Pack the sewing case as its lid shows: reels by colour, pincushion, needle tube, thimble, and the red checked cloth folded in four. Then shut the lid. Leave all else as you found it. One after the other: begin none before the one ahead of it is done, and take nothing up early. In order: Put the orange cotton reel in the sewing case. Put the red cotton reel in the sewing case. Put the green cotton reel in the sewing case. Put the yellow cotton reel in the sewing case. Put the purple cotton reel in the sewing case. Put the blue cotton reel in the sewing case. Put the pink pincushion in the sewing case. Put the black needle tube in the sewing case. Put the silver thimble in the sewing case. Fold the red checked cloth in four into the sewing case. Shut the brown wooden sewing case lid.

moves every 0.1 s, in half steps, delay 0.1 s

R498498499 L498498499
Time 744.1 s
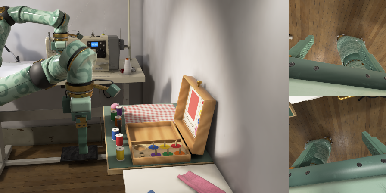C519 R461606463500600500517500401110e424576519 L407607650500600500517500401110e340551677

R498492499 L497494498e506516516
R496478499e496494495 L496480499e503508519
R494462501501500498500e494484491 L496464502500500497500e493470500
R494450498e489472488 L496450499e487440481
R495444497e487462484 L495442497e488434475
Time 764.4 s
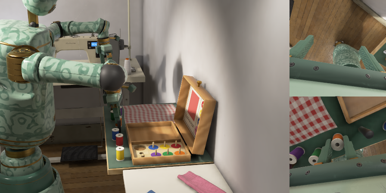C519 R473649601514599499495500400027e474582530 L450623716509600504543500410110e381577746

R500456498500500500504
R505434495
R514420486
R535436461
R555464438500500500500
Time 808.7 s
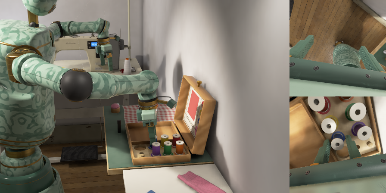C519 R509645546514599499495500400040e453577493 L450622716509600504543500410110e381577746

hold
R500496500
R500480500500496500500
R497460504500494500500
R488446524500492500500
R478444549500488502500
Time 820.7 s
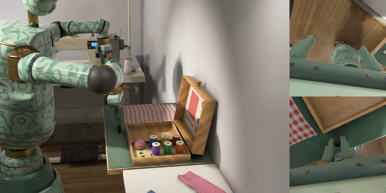C519 R475646586511599499495500400014e468579514 L450623716509600504543500410110e381577746

R500460498
R503436494
R506420487
R519434458
R531460430500500500500
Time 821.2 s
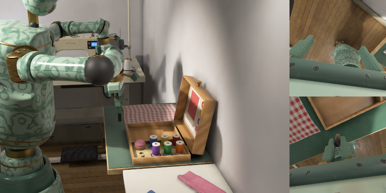C519 R477630581512599499495499400014e465570509 L450623716509600504543500410110e381577746

R538484413
R541496407500500500500
R541500409
R541502409
R541502407
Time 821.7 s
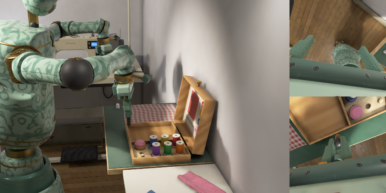C519 R489628557512599500496500400014e451570491 L450622716509600504543500410110e381577746

R541504407
R539508411
R535518421
R523536447
R510550475
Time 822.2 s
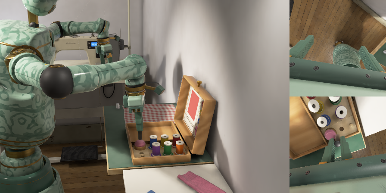C519 R498632535511599499496500400014e441573483 L450622716509600504543500410110e381577746

R503544492
R500530498
R498514500
hold
hold
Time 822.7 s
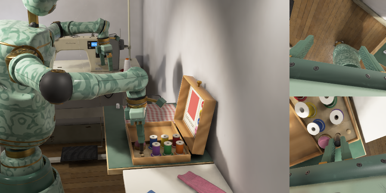C519 R499640534512599499495500400014e441575483 L450622716509600504543500410110e381577746

hold
R498506502
R500510502
R500514500
R498516500
R498514500
